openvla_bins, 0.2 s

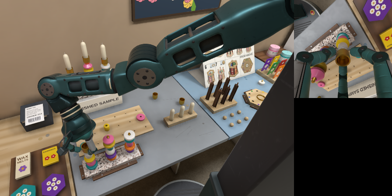R -212 169 650, -3 73 69, -75 -47 46, 34, tips 0 -25 153, 22 13 152, -22 13 152. Base. Camera 730, 3 -73 -68

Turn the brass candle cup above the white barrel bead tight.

128 129 128 127 127 128 58 128 128 128 128 128 128 128 128 128 128 128 128
